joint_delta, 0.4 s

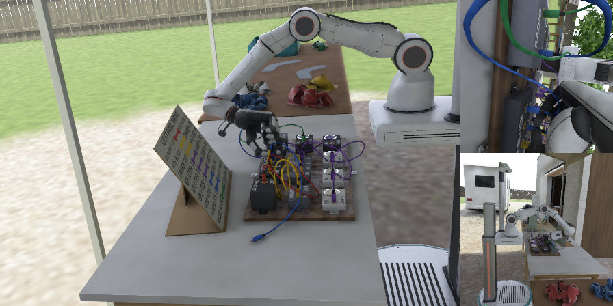R joints -1 63 69 -30 139 77, 520 140 71, -34 76 -55, -91 -41 0, 0, tips 23 54 154, 27 80 157, 9 64 89, -14 61 80, -32 60 72. Torso joints 586. Base. Camera 337 1661 687, 20 -91 -36, -98 -17 -11

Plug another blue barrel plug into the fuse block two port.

R501507495501496501500t502510495i501489495m500500500r500500500l500500500 B500500500
